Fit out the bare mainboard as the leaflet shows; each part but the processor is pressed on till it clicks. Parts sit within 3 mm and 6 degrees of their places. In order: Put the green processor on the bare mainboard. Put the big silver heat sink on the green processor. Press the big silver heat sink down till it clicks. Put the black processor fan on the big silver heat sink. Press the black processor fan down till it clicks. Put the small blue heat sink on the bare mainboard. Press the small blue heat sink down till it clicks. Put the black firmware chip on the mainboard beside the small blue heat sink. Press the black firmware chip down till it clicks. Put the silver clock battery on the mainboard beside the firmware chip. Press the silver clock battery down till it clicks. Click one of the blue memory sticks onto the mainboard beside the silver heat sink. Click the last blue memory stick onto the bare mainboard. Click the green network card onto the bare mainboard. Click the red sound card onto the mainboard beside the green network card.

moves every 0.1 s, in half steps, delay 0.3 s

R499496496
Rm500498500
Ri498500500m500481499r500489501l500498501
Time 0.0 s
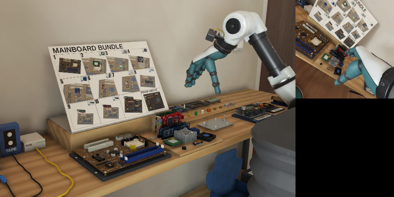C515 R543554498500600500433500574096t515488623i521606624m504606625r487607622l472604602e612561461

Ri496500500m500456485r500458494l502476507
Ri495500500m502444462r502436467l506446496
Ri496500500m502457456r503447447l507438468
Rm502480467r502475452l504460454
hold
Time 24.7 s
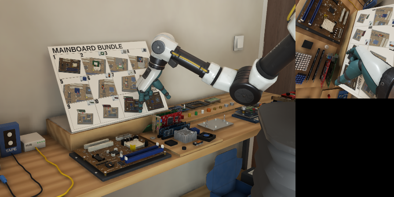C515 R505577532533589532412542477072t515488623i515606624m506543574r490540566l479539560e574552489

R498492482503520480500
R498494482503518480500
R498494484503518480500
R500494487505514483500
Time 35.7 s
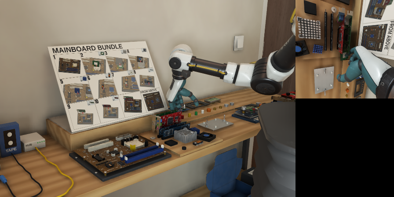C515 R540588551557581516418556509043t515507621i515586621m506543574r490540566l479539560e603541505

R493494517497532522500t499501496i500499498l501500500
R484506514497532522500t500504495i501497498m500500499r500500499l500500499
R483516511497530522500t500499500i500502500m500500501r500500501l500500501
R484522508499530522500t500501500i500498498m501500499r500500499l500500499
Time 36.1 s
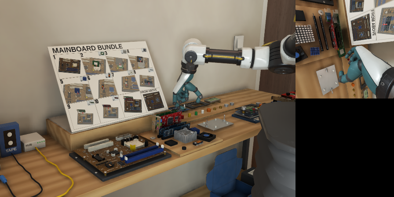C515 R542585553547588504414544526032t516514613i515579614m506543573r490540565l479539559e613528511

R487524505499530520500t500497501i500502500m500500501r500500501l500500501
R488524502499532520500t500502499i500498500m500500499r500500499l500500499
R489526500499530522500t500499500i500501500m500500501r500500501l500500501
R490526497499530522500t500502500i500497499m500500499r500500499l500500499
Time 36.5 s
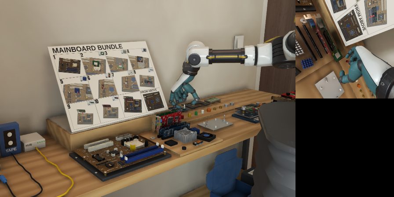C515 R538588555535594495415533542032t515515611i515580613m506543574r490540565l479539559e614528511

R492528496499530522500t500504499i500495498m500500497r500500497l501500497
R492528496499530520500t500506499l501501497
R490528497499522515500m500500497r500500497
R488526496500514511500t500495499i500506499m500500503r500500503l500500503
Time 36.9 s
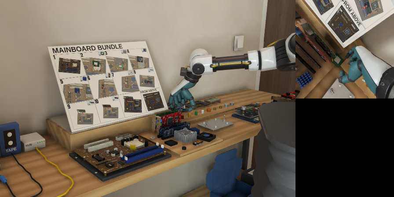C515 R535595555517598487424521561031t515515611i515578613m506543573r490540565l478539559e618530509

R492516494t500496500i500504500m500500503r500500503l500500503
R497504497t500499500i500500499m500500501r500501501l500500501
Rt500498499i500501498m500500501r500500501l500500501
Rm500500501
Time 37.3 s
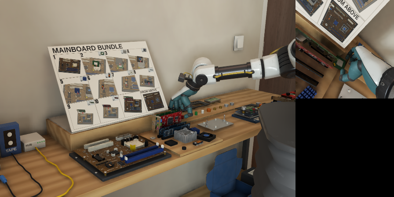C515 R533601555505599485432514572027t515518610i516577611m506543572r490540564l479539558e618536506

Rt500497499
R501500497499500498500t499495505i499505505
R501504497497500497500
R499504496496500495500t500497504
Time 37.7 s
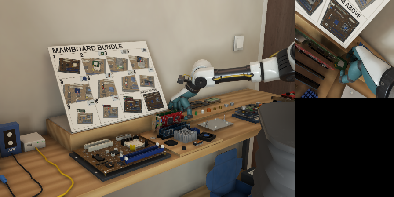C515 R532601555505599485432514572031t515515609i516579609m506543574r490540565l479539559e618537506

hold
hold
hold
hold
